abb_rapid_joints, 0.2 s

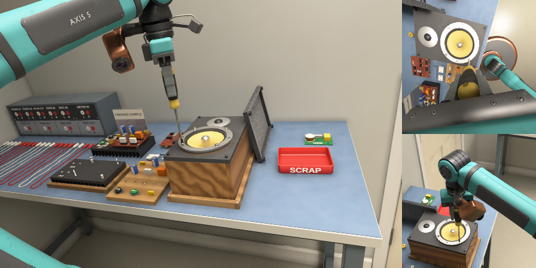R joints 20 -26 104 0 102 -136, 347 -106 309, 0 0 -100, -90 -43 0, 32. Camera -232 -413 476, 84 36 -42, 33 -93 -15
MoveAbsJ [20.3,-26.3,104.1,-0.1,101.8,-135.8], vmax, fine, tool0;
g_MoveTo 32.2;

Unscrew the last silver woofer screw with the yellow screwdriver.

MoveAbsJ [20.3,-26.3,104.4,-0.2,101.7,-136.3], vmax, fine, tool0;
g_MoveTo 22.6;
